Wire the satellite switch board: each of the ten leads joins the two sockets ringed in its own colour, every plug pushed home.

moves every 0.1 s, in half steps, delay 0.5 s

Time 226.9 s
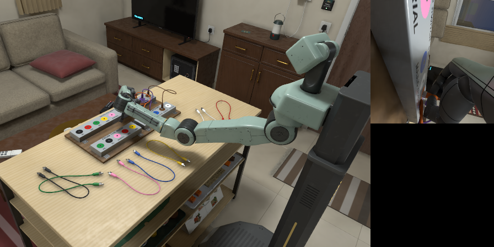C535 R450710606557545569426491567000t523543629i524567633m508554577r487551569e520692515

Rt500499500
R502498500t500498500i500501500
Ri500501500
Rt500496500i500503500
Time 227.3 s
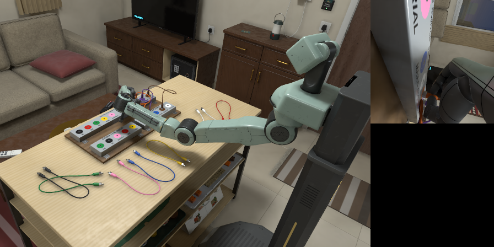C535 R450710606557545569426491567000t523542629i524567633m508553580r487550571e520692514

Rt500495500i499508499m500499503r500499503
Rt500497500i499507498m500499506r500498506
Rt499500499i499503498m500500507r500499507
R498500498i500500499m499500507r500499506
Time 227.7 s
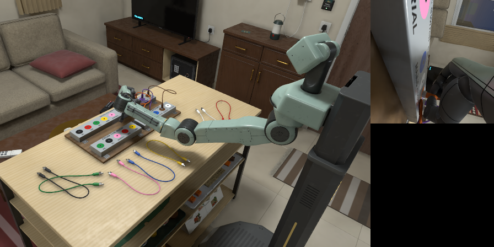C535 R450709605557545569426490567001t523541629i524569633m508554578r487551569e520692514

R489496487t500498500i500502500r500499504
R477488475t500497500i500502500r500499503
R468478466m500500502
R466470462
